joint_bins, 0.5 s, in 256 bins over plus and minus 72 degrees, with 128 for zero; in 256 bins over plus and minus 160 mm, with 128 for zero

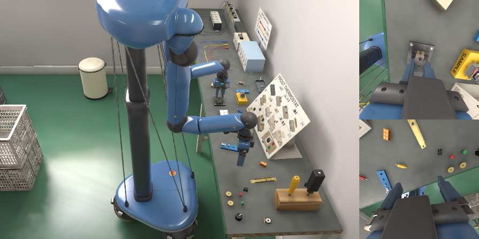R joints 15 -8 118 0 -111 -2, 369 -293 139, 0 0 -100, -23 -97 0, 94. L joints 15 -8 103 0 -94 75, 372 296 49, 0 0 -100, 100 0 0, 26. Torso joints 784. Base. Camera -22 -1278 1246, 7 75 -66, 100 -6 4

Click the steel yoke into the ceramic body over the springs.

128 128 128 128 128 128 255 128 128 124 128 132 128 0 128 128 128 128
